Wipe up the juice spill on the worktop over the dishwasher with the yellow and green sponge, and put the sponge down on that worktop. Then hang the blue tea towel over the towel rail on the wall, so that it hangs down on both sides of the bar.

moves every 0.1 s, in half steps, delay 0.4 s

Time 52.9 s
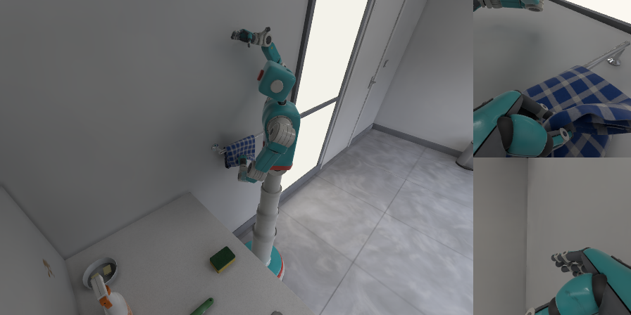C535 R506525503468530410417445512064t510492581i514569582m503570583r492570580l481569568e559568551 L516682512501539592509592461001t512479583i512467583m504470542r494472537l486472534e528650439

hold
hold
hold
hold
hold
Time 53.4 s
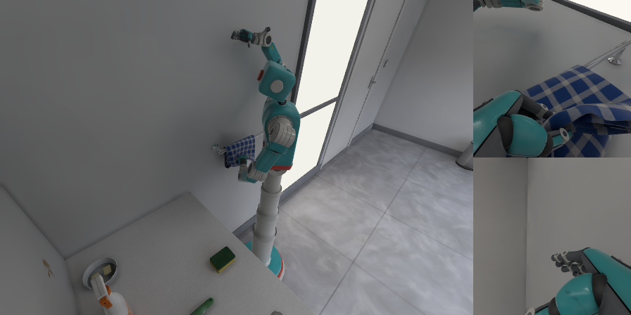C535 R506525503468530410417445512064t510492581i514569582m503570583r492570580l481569568e559568551 L516682512501539592510592461001t512479583i512467583m504470542r494472537l486472534e529650438

Lt499488496i501510496m500501500r500500501
Lt499495498i500501499m500501502r500500502l500500501
Lt498506500i498487501m500501505r500501502l501502502
Lt499512499i497480500m500501506r500501504l500501503
Lt499513499i497478499r500501503
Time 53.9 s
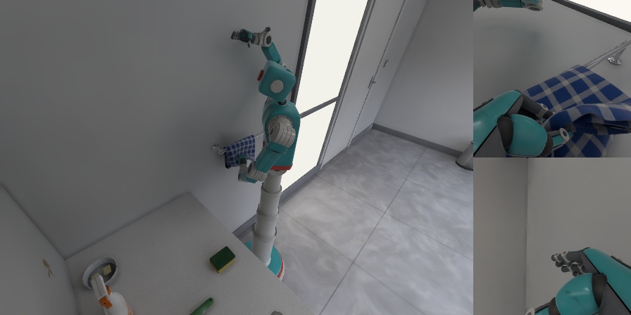C535 R506525503468530410417445512064t510492581i514569582m503570583r492570580l481569568e559568551 L516682512501539592510592461001t512479583i512467583m504470542r494472537l486472534e529650438

Lt499509500i498487498l500500501
Lt500503500m500500501r500500503l500501502
Li500499500
hold
hold
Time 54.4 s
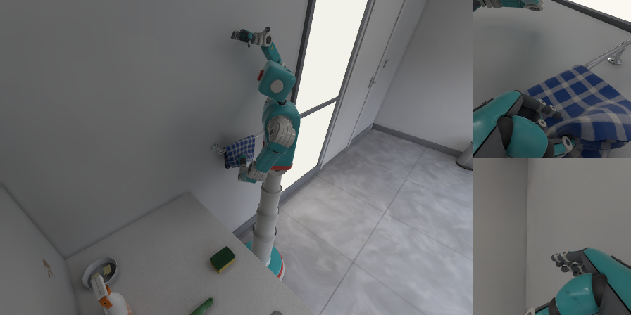C535 R506525503468530410417445512064t510492581i514569582m503570583r492570580l481569568e559568551 L516682512501539592510592461017t510489582i511452584m504472548r494473541l486473537e529650438

L502498492
L497500476
L492500460
L489500446
L487500437
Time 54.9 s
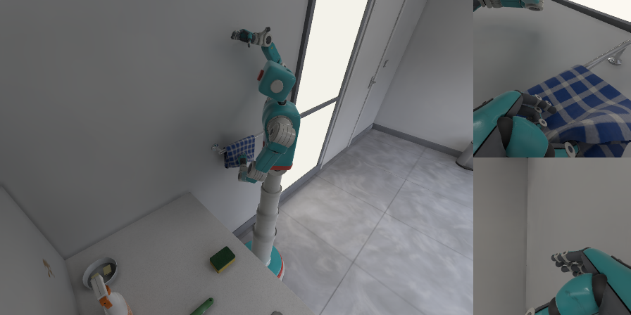C535 R506525503468530410417445512064t510492581i514569582m503570583r492570580l481569568e559568551 L516682512501539592510592461023t510492582i510446583m504472549r494473544l486474539e529650438

L487502435
L487502437
L487500437
L487500439
L489502448
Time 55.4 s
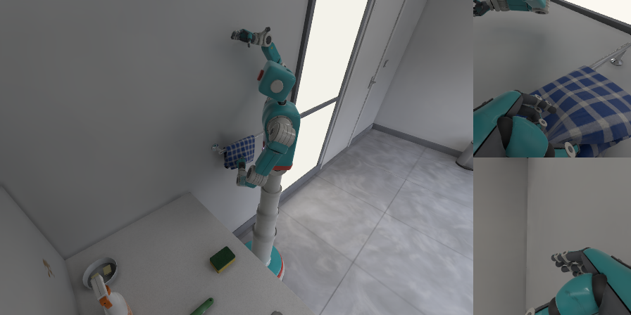C535 R506525503468530410417445512064t510492581i514569582m503570583r492570580l481569568e559568551 L514683503501539592510591461023t510492582i510446583m504472549r494473544l486474539e527650429

L492502460
L497500478
hold
hold
hold
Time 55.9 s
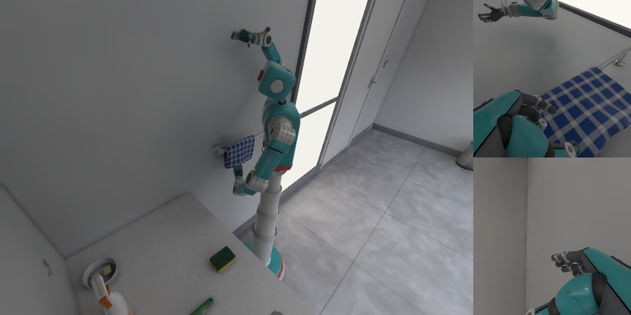C535 R506525503468530410417445512064t510492581i514569582m503570583r492570580l481569568e559568551 L510683486501539592510591461023t510492582i510446583m504472549r494473544l486474539e526648418

hold
hold
L502500498
hold
hold
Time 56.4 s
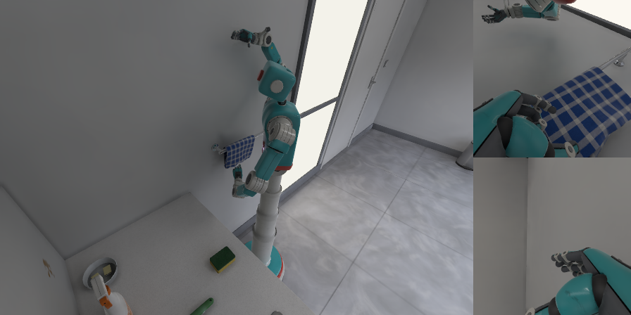C535 R506525503468529410417445512064t510492581i514569582m503570583r492570580l481569568e559568551 L509683483501539592510592461023t510492582i510446583m504472549r494473544l486474539e526647417

hold
hold
L502500498
hold
hold
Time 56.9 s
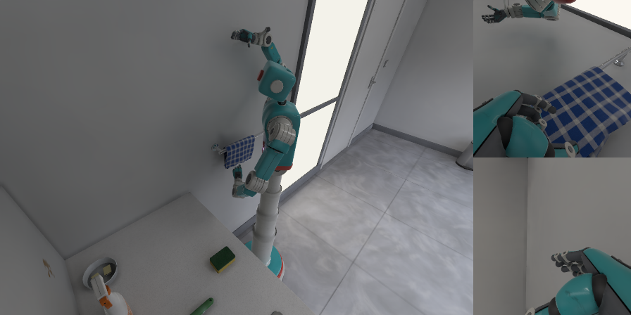C535 R506525503468530410417445512064t510492581i514569582m503570583r492570580l481569568e559568551 L509684483501539592510592461023t510492582i510446583m504472549r494473544l486474539e526647417

hold
hold
hold
hold
hold
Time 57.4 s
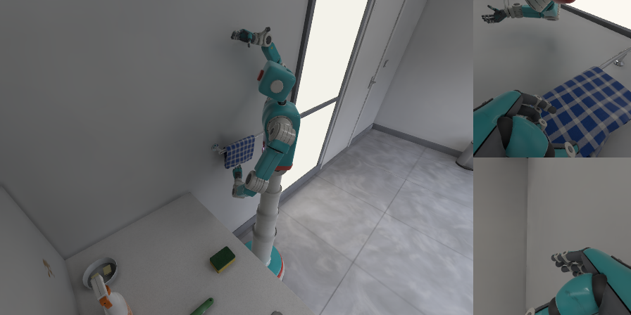C535 R506525503468530410417445512064t510492581i514569582m503570583r492570580l481569568e559568551 L509684483501539592510592461023t510492582i510446583m504472549r494473544l486474539e526647417

hold
hold
hold
hold
hold
